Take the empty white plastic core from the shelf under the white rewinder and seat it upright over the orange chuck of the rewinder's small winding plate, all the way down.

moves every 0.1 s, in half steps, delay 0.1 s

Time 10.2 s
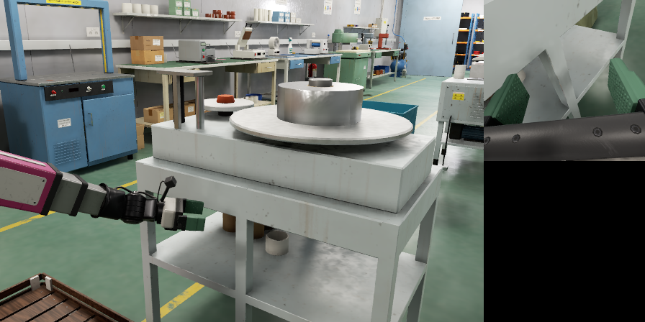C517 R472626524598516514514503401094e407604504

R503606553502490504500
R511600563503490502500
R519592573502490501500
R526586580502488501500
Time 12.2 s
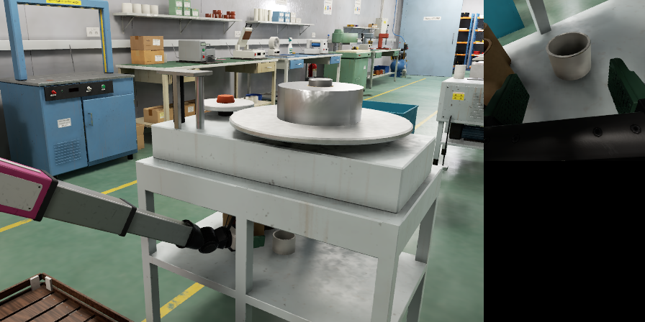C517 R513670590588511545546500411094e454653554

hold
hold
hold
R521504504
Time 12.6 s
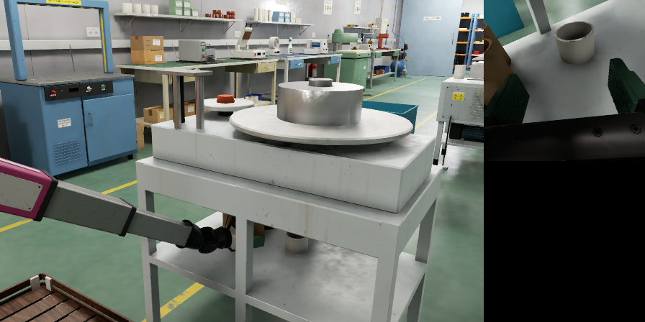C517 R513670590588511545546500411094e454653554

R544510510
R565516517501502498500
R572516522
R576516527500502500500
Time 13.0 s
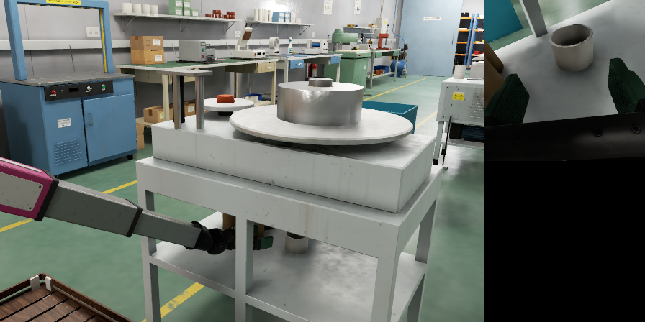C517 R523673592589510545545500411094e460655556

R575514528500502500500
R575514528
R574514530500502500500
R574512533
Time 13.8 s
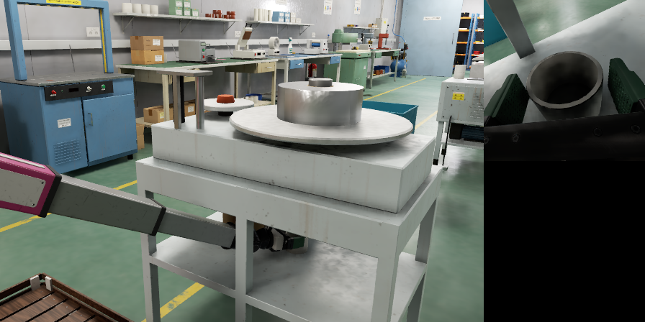C517 R551678603590510543543500410094e489661569

R519500511
R510500507
R503500502
R500498500500500500460
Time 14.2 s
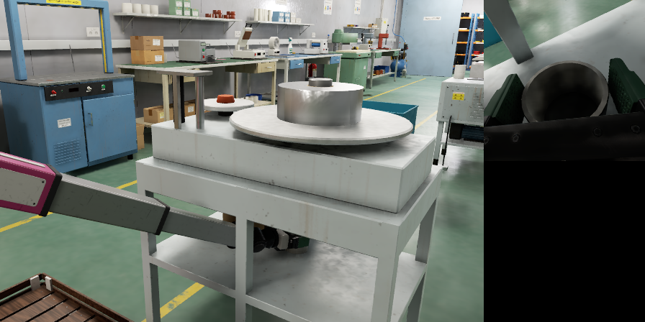C517 R555678605590510543543500410094e493662571

R498498499500500500460
R500498500500500500460
R499498502500500500490
R500498500500500500490
R497492501500500500490
R495486497
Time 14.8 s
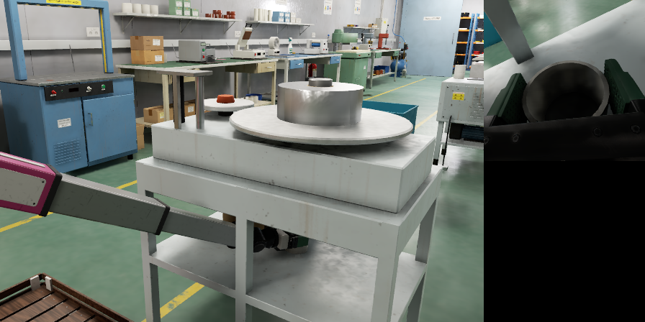C517 R555678605590510543543500410085e493662571

R481484492
R471486486
R475490488
hold
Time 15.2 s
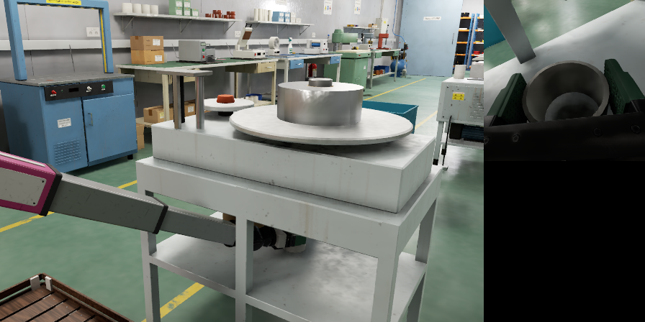C517 R552676604590510543543500410085e490660570

hold
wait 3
R499496502
hold
hold
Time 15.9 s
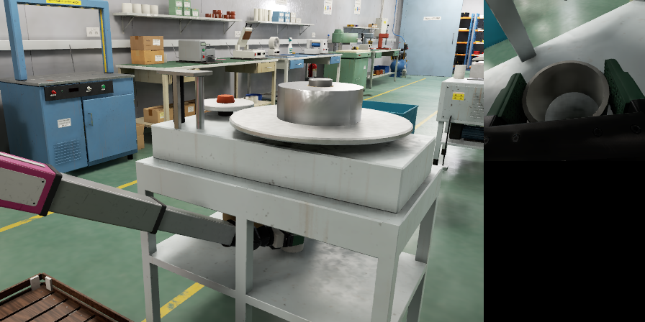C517 R551675603590510543543500410085e489659569

hold
R473494482502502501500
R442492464503502502500
R406490442508502503500
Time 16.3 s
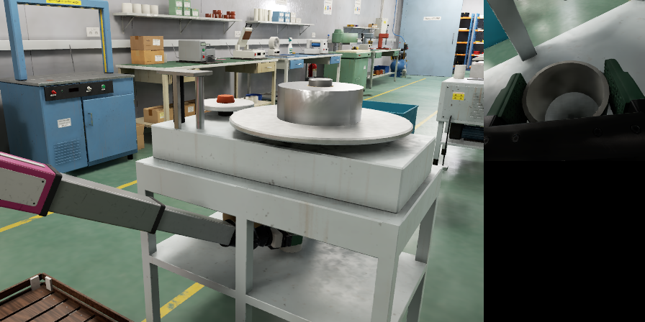C517 R547675601590511543543501410085e488659569

R388490430508504503500
R376490422508504506500
R375494421508504506500
R374492423508504506500
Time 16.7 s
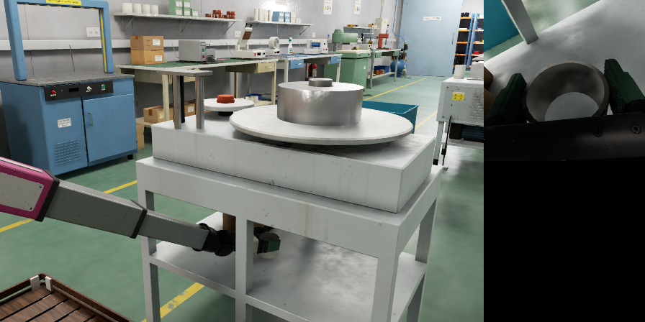C517 R525673587590511541541507409085e467656556

R374488425507504507500
R373482427506504506500
R375474428504504508500
R374466433504504508500
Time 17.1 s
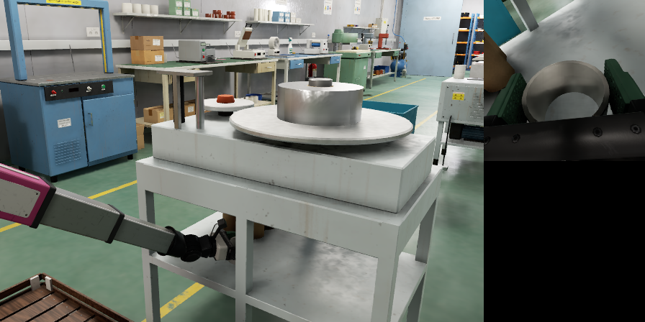C517 R499671572591513539538513408085e442652541

R376454436503504507500
R375444445501504506500
R376438451500502507500
R377430461498502506500
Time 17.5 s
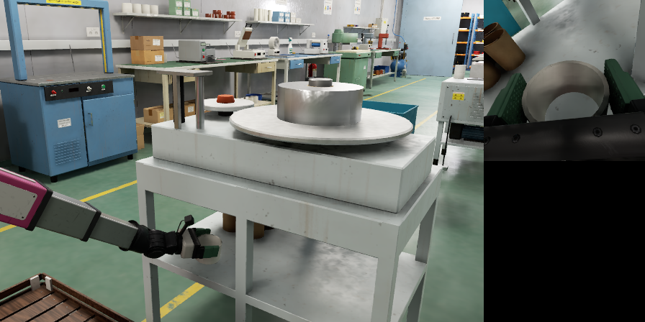C517 R474662560591516537535517408085e417642529

R377424468
R379418479499502502500
R382412486498502499500
R386406498497502498500
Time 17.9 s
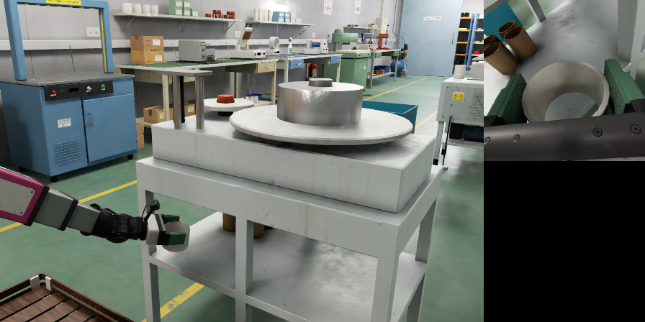C517 R449647554591519536533517407085e393626521

R390402506496502495500
R397396518497504493500
R403392529497504493500
R412388545497506493500
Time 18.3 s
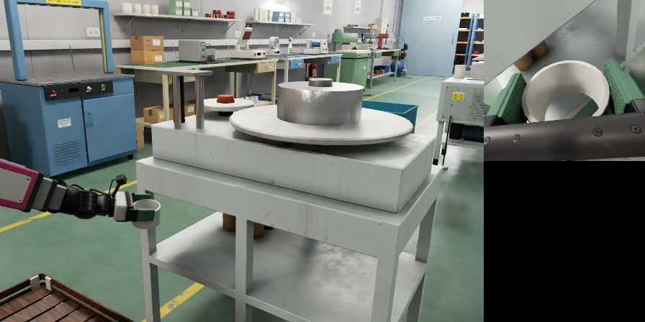C517 R427627555593517533531513406085e372609521

R419386556498506492500
R426386568498508492500
R434388576497508493500
R444392588496510495500
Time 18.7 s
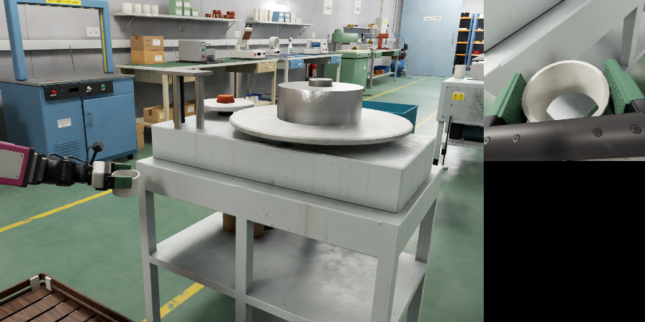C517 R411605566595514527526510404085e356591530

R454394597498510496500
R469398607497512498500
R484402614495514497500
R500406618495516497500
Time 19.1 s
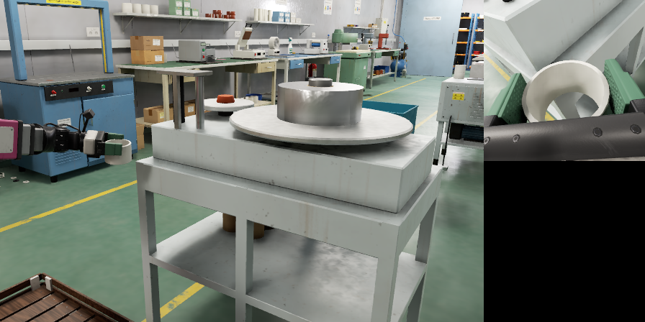C517 R402585584597513519518507402085e348575549

R514408620495518497500
R530414621497520498500
R544418621497520498500
R560422615497518498500
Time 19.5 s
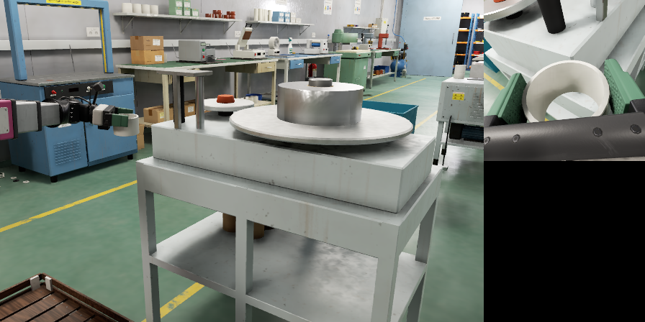C517 R405567608599513506505504400085e349561577

R574426609497518498500
R585434600497518498500
R596438593497520498500
R607442581497518498500
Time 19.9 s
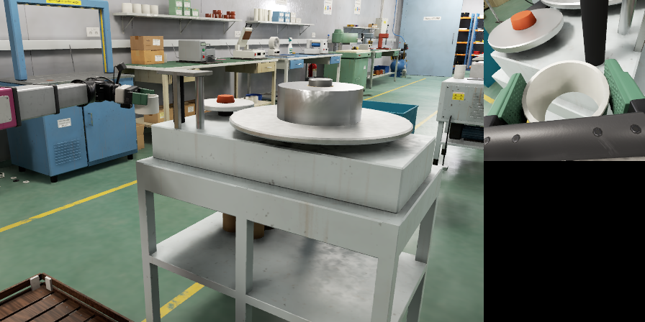C517 R420553629599512493492501400085e362549606

R614444574498518499500
R623448561498518499500
R629450552499518497500
R634454541501516498500
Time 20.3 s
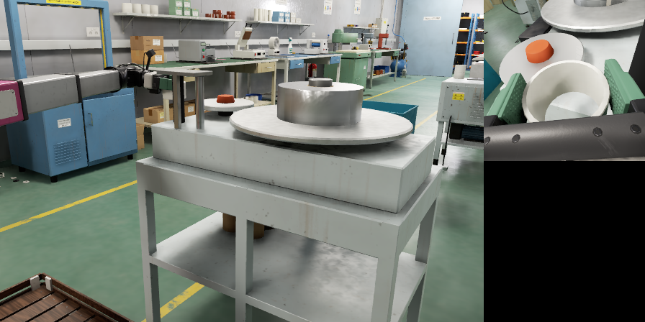C517 R444543643597511479479500402085e384539628

R634456534500514500500
R621462528500514500500
R604468521500512500500
R579476515500508500500
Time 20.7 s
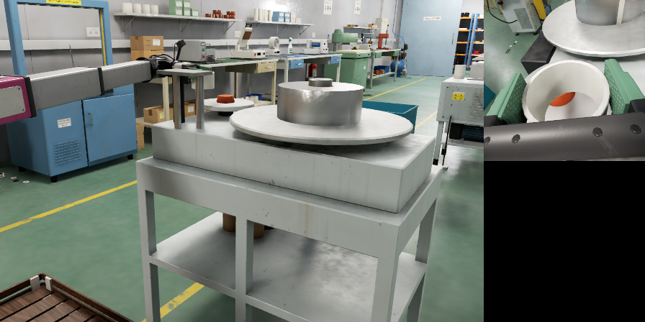C517 R469535650595511469469500405085e409532642

R557482509500506500500
R531490504
hold
R500498500
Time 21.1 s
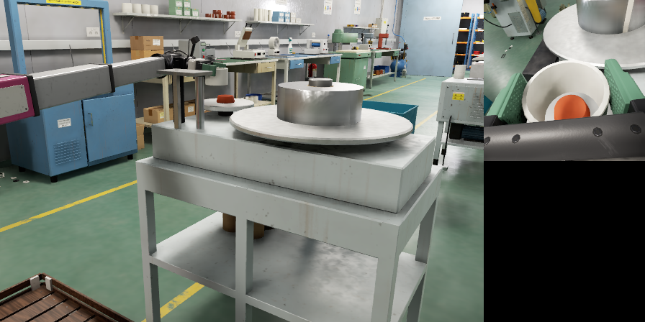C517 R479532651593511466465500406085e422529647

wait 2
R521510497
R541522496497500501500
R547534495
R531538497
